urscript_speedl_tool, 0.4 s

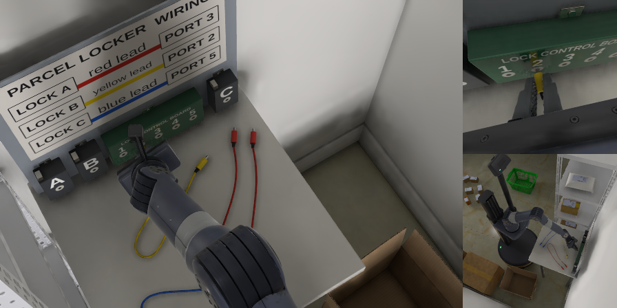R -183 1282 591, -18 74 65, 83 -24 51, 11. Camera 2192, -1 91 42, 100 1 0

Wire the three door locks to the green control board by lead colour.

speedl(in_tool([0.015, 0.000, 0.011, 0.00, 0.00, 0.00]), a=5)
rq_move(255)
